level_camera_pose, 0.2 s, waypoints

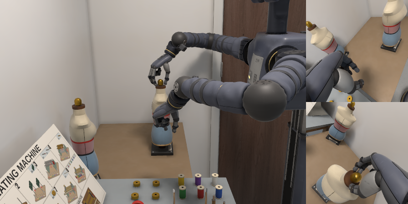R 25 325 1388, 1 100 1, -96 1 -27, 33, tips 15 23 124, 24 71 125, 6 70 125, -10 40 66, -22 39 59. L 49 417 1030, 15 97 21, 81 0 -59, 10, tips 14 -29 124, 15 -65 126, 6 -44 74, -10 -40 66, -21 -39 60. Base. Camera 680, -1 29 96, 100 3 0
R506581597501600501404501473033t500500500i500500500m500500500r500500500l500500500 L512604508515597521581500441010t500500500i500500500m500500500r500500500l500500500 B500500500

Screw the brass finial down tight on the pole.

R506581597500600500421500438034i500499500m500500499 L512604507515597521581500441010l499500499
